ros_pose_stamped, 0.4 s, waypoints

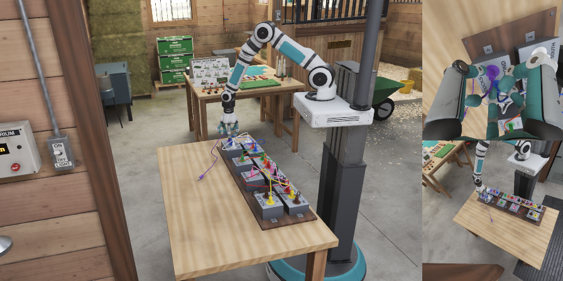R 509 -226 108, 0 -1 -100, -51 86 0, 34, tips 0 -31 145, 26 -8 108, 12 18 146, -13 18 147, -26 -8 108. Base. Camera 620 1524 891, 0 -91 -42, -100 2 -5
pose: {position: {x: 0.5085, y: -0.2261, z: 0.1079}, orientation: {x: 0.264, y: -0.964, z: 0.002, w: 0.001}}
gripper: {position: 0.0340}
thumb: {thumb_x: 0.0000, thumb_y: -0.0307, thumb_z: 0.1455}
index: {index_x: 0.0256, index_y: -0.0079, index_z: 0.1085}
middle: {middle_x: 0.0124, middle_y: 0.0180, middle_z: 0.1461}
ring: {ring_x: -0.0130, ring_y: 0.0184, ring_z: 0.1466}
little: {little_x: -0.0258, little_y: -0.0085, little_z: 0.1084}
base: {forward: 0.0000, left: 0.0000, turn_left: 0.000}

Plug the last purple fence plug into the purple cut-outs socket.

pose: {position: {x: 0.5082, y: -0.2266, z: 0.1072}, orientation: {x: 0.260, y: -0.966, z: 0.003, w: 0.000}}
gripper: {position: 0.0453}
thumb: {thumb_x: 0.0000, thumb_y: -0.0308, thumb_z: 0.1463}
index: {index_x: 0.0256, index_y: -0.0082, index_z: 0.1088}
middle: {middle_x: 0.0184, middle_y: 0.0250, middle_z: 0.1461}
ring: {ring_x: -0.0180, ring_y: 0.0244, ring_z: 0.1466}
little: {little_x: -0.0258, little_y: -0.0084, little_z: 0.1087}
base: {forward: 0.0004, left: 0.0004, turn_left: 0.000}
